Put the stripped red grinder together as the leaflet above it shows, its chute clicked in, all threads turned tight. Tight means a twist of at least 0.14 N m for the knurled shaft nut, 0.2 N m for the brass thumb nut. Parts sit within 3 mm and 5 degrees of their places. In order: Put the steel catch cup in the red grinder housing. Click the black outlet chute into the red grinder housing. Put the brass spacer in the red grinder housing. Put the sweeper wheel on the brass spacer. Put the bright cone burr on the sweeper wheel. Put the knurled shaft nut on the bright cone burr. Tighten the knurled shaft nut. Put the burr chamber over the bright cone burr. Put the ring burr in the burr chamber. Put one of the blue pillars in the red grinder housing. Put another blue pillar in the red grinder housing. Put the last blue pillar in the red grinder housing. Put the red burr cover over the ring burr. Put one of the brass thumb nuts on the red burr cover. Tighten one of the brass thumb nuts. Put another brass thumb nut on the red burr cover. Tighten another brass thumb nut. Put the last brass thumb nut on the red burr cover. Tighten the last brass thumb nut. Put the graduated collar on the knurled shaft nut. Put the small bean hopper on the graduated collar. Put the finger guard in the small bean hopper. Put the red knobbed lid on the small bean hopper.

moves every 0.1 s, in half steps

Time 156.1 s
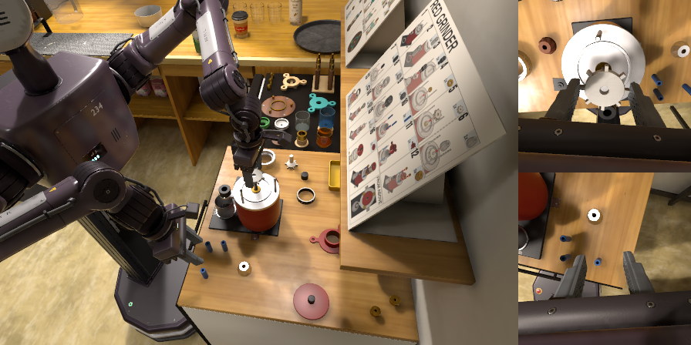C549 R451667337535593505514500401043e370593286 L482666389500600501467501406058e459577458

L497504503
hold
hold
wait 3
L498498505
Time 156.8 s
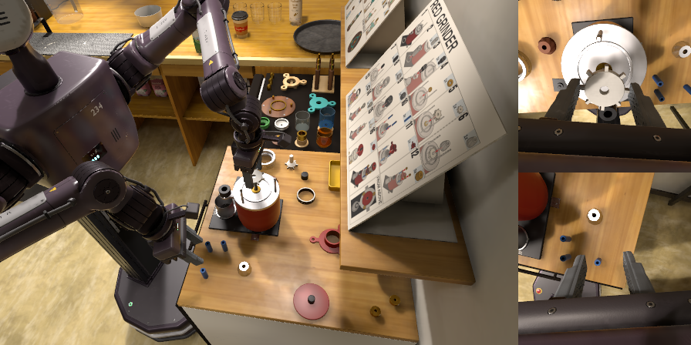C549 R451667337535593505514500401043e370593286 L482666390500600501467501406058e459577458

hold
hold
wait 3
L501500502
hold
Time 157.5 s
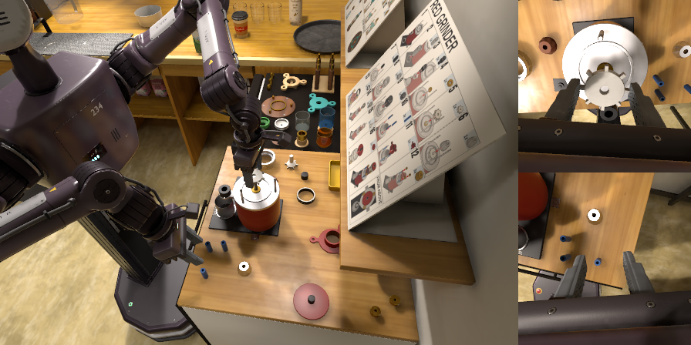C549 R451667337535593505514500401043e370593286 L482666390500600501467501406058e459577459

L499504503
L496508501
L496508501
L498506501
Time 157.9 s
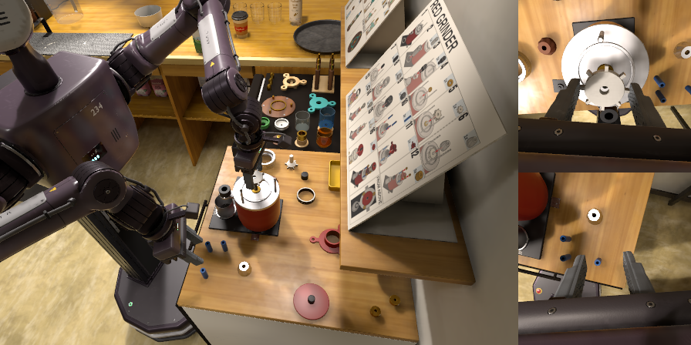C549 R451667337535593505514500401043e370593286 L482668390500600501467501406058e459578459

L499506503
L499508503
L498508501
L496510501
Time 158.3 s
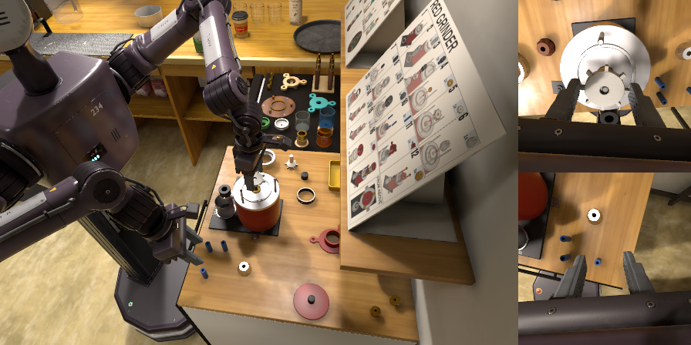C549 R451667337535593505514500401043e370593286 L483670390500600501467501406058e460579458

L496510501
L499510503
L499510503
L499510503
